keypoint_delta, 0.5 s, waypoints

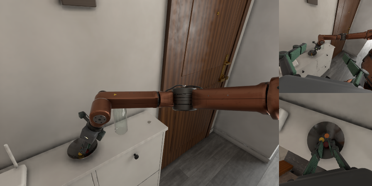R -258 539 464, -42 90 14, 31 0 95, 22. L -174 136 30, 19 26 95, 96 17 -24, 138. Camera 574, 0 46 89, 100 0 0

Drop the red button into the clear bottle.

R526352525505500519510500505 L500500500
